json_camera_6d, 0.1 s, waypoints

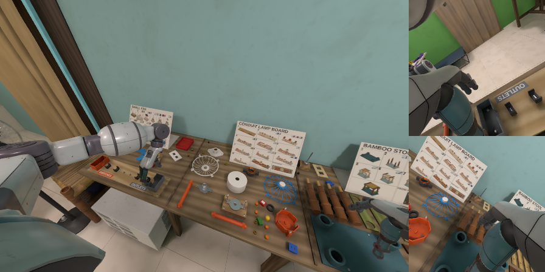R 554 314 466, 1 80 60, 34 -56 75, 119, tips 21 -14 152, 30 130 154, 6 130 154. L -291 211 769, 1 80 60, 32 -57 75, 110, tips 21 7 153, 34 -124 154, 9 -123 154. Base. Camera 1551, 0 -80 -60
{"right": {"position": [0.554, 0.314, 0.466], "rotation": [-0.941, -0.197, 0.275, 0.338, -0.565, 0.753], "gripper": 0.119, "thumb": [0.021, -0.014, 0.152], "index": [0.030, 0.130, 0.154], "middle": [0.006, 0.130, 0.154]}, "left": {"position": [-0.291, 0.211, 0.769], "rotation": [-0.947, -0.187, 0.259, 0.320, -0.574, 0.754], "gripper": 0.110, "thumb": [0.021, 0.007, 0.153], "index": [0.034, -0.124, 0.154], "middle": [0.009, -0.123, 0.154]}, "base": [0.000, 0.000, 0.000]}

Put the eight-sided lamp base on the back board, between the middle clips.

{"right": {"position": [0.555, 0.314, 0.466], "rotation": [-0.940, -0.201, 0.277, 0.342, -0.562, 0.753], "gripper": 0.119, "thumb": [0.021, -0.014, 0.152], "index": [0.030, 0.130, 0.154], "middle": [0.006, 0.130, 0.155]}, "left": {"position": [-0.291, 0.212, 0.769], "rotation": [-0.950, -0.181, 0.254, 0.312, -0.575, 0.757], "gripper": 0.110, "thumb": [0.021, 0.007, 0.153], "index": [0.034, -0.124, 0.154], "middle": [0.009, -0.124, 0.154]}, "base": [-0.002, -0.008, 0.000]}
